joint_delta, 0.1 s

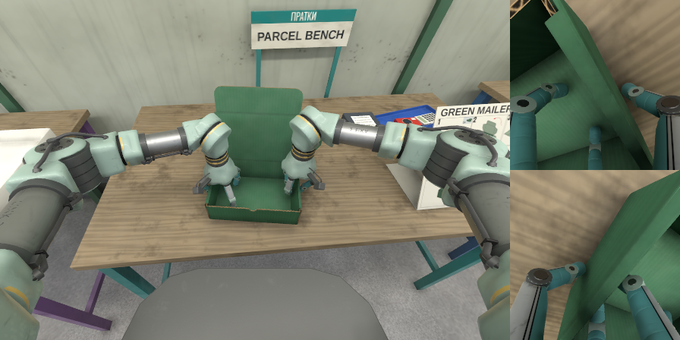R joints 78 27 -92 89 -128 96 127, 526 -117 31, 0 4 -100, 6 100 4, 14, tips 0 -23 146, 7 9 149, -7 8 149. L joints 75 24 -90 88 -132 97 122, 519 91 17, 0 -5 -100, 6 100 -5, 81, tips 0 48 147, 42 -24 147, -42 -24 147. Torso joints 357. Base. Head 0 48. Camera 103 0 590, 67 0 -75, 0 -100 0

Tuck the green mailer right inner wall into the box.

R490500497495492492504489t500514495i483486486m517485486 L490502495499493492501502t500502500i503506502m499499501 B500500500
